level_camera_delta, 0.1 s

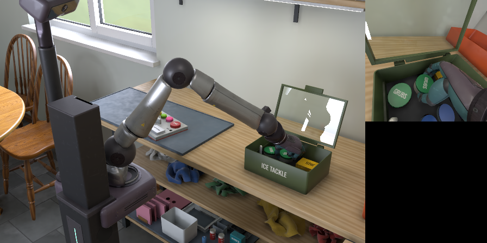R 375 836 1377, -2 93 38, 100 -1 7, 47, tips 16 15 124, 24 78 125, 7 77 125, -10 43 56, -22 42 51. Base. Camera 879, -1 44 90, 100 2 0

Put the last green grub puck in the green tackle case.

R500501500500500500486t500501500i500499500r500500500l500500500 B500500500
